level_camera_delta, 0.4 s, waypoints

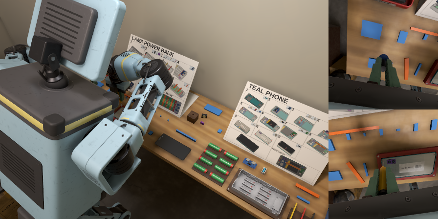R -233 980 958, -1 100 0, 87 1 -50, 13. L -387 987 1085, 0 100 0, 81 0 -59, 10. Base. Camera 1075, -1 75 67, 100 1 0

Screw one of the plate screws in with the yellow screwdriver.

R501500500502394500487 L500500500500500500491 B500500500
